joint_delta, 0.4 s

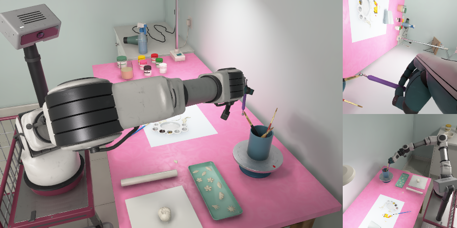R joints 74 57 85 112 10 21 -152, 885 -117 1077, 88 20 -44, -24 97 -3, 0, tips 19 36 106, 19 55 108, 7 45 63, -10 43 56. Camera 430 -850 1518, 23 81 -54, 96 -28 -1

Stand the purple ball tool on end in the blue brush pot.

R434575465426421495513500t501508496i502492495m500500500r500500500
